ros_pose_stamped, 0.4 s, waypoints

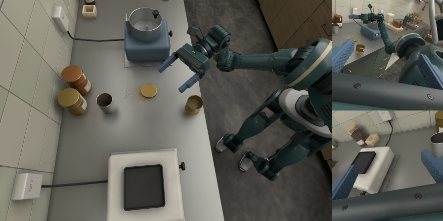R 414 -543 269, 94 -17 -30, -25 -93 -26, 110. L 317 116 427, -22 -97 -7, -97 22 8, 110. Camera 697 -363 771, -33 -22 -92, -64 77 5
right_pose: {position: {x: 0.4137, y: -0.5434, z: 0.2688}, orientation: {x: -0.784, y: 0.182, z: -0.592, w: 0.026}}
right_gripper: {position: 0.1100}
left_pose: {position: {x: 0.3166, y: 0.1163, z: 0.4270}, orientation: {x: 0.478, y: -0.553, z: 0.402, w: 0.551}}
left_gripper: {position: 0.1100}

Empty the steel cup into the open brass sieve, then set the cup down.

right_pose: {position: {x: 0.4877, y: -0.6454, z: 0.1964}, orientation: {x: -0.816, y: 0.239, z: -0.522, w: -0.071}}
left_pose: {position: {x: 0.3167, y: 0.1163, z: 0.4270}, orientation: {x: 0.478, y: -0.553, z: 0.402, w: 0.551}}
